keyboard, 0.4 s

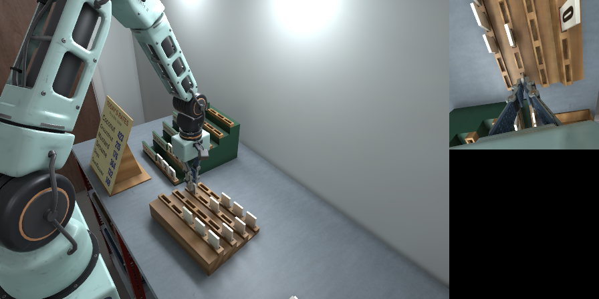R -77 591 631, 0 100 -1, -71 -1 -70, 5. Base. Camera 1511, 3 58 81, 100 -5 0

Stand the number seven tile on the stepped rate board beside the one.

> r34 w12 q6 x5
